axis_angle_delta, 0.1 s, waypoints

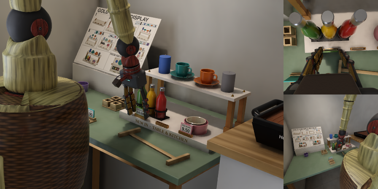R 464 -160 31, 27 -7 -96, -27 -96 0, 62. Base. Camera -961 -854 635, 85 41 -32, 45 -89 5

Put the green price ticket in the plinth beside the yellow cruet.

position: 0.0 0.0 0.3; rotation: 0.24 0.97 0.00 1.6
base: 0.0 0.0 0.1
